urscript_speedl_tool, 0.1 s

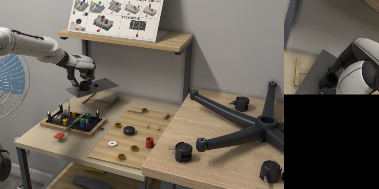R -260 645 1435, 9 97 23, 75 -22 62, 20, tips 22 38 176, 22 95 178, 9 64 89, -15 61 79, -31 60 72. Base. Camera 785, 0 44 90, 100 -1 0

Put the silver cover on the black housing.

speedl(in_tool([-0.029, -0.039, -0.039, 0.14, 0.10, -0.48]), a=5)
rq_move(245)
set_thumb([0.000, 0.000, 0.000])
set_index([0.000, 0.000, 0.000])
set_middle([0.000, 0.000, 0.000])
set_ring([0.000, 0.000, 0.000])
set_little([0.000, 0.000, 0.000])
set_base([0.000, 0.000, 0.00])
